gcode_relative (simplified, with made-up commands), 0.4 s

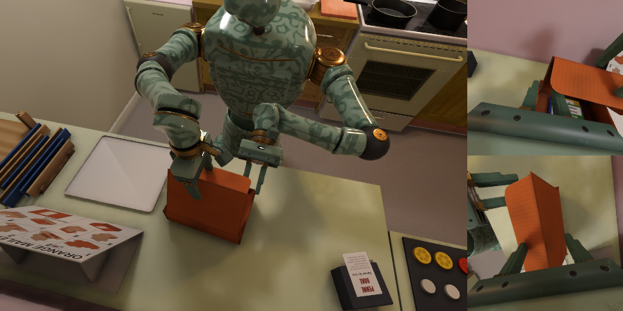R 678 -10 201, 3 16 -99, 100 1 3, 74. L 639 106 156, 93 2 -36, 2 -100 1, 26. Base. Camera 928 124 711, -56 -13 -82, -28 96 4

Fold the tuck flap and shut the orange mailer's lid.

T1 G91 G1 X0.0 Y0.0 Z0.0 A0.0 B0.0 C0.0 S74.2
T2 G91 G1 X-18.1 Y21.6 Z5.3 A2.5 B2.3 C-5.7 S25.5
